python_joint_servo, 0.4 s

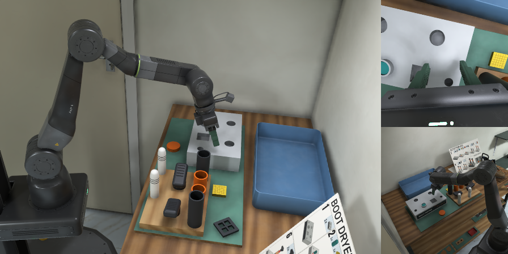R joints -9 31 74 -2 58 7, 642 21 923, 29 2 -96, 5 -100 -1, 61. Torso joints 300. Base. Camera 394 -1035 1673, 13 82 -55, 99 -12 5
arm.servo_j([-0.158, 0.534, 1.298, -0.030, 1.012, 0.121])
arm.gripper.move(0.061)
torso.move(0.300)
base.move(0.000, 0.000, 0.000)

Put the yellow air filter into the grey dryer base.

arm.servo_j([0.038, 0.651, 1.117, -0.011, 1.288, 0.128])
